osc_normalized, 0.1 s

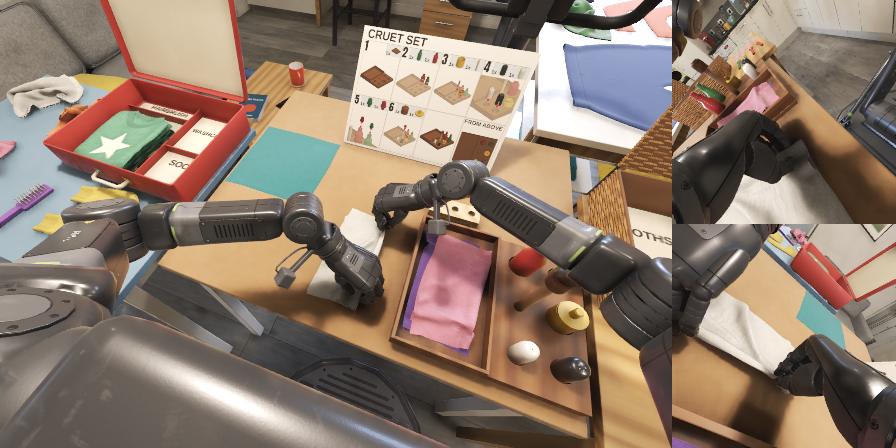R 474 54 26, 0 6 -100, 3 100 6, 0, tips 14 42 125, 22 52 126, 3 50 127, -13 47 122, -28 49 109. L 295 66 16, -1 -6 -100, 11 99 -6, 14, tips 16 -34 123, 21 -62 125, 4 -63 125, -12 -61 122, -27 -63 110. Base. Head 20 54. Camera 80 26 609, 51 20 -84, 34 -94 -1

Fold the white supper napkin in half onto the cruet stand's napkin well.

[0.000, 0.000, 0.000, 0.000, 0.000, 0.000, 1.00, 0.000, 0.000, 0.000, 0.000, 0.000, 0.000, 0.000, 0.000, 0.000, 0.000, 0.000, 0.000, 0.000, 0.000, 0.000, 0.005, 0.007, 0.001, -0.032, 0.008, -0.002, 0.86, 0.002, -0.049, -0.008, 0.000, 0.031, -0.002, 0.000, 0.019, -0.001, 0.000, 0.000, 0.000, 0.001, 0.009, 0.000, 0.000, 0.000, 0.000, 0.000, 0.000]
